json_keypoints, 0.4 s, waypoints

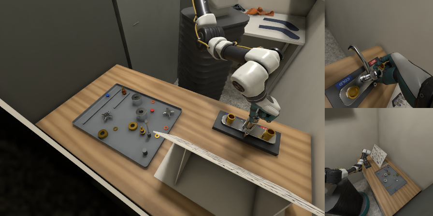R 609 -198 116, 0 1 -100, 45 89 1, 6, tips -1 32 125, 30 62 126, 6 45 69, -10 42 62, -22 41 56. Base. Camera 808 -639 589, -61 20 -76, 36 93 -4
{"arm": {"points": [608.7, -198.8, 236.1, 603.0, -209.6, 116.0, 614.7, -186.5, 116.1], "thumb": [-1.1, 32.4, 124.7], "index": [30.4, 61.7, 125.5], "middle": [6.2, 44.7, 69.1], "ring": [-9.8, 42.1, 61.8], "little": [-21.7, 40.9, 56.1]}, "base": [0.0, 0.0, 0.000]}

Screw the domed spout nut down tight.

{"arm": {"points": [608.8, -198.4, 236.2, 604.5, -206.7, 116.1, 613.6, -188.9, 116.2], "thumb": [15.7, 39.0, 121.8], "index": [20.7, 54.3, 121.6], "middle": [6.2, 44.7, 68.3], "ring": [-9.9, 42.1, 62.0], "little": [-21.0, 41.0, 55.4]}}
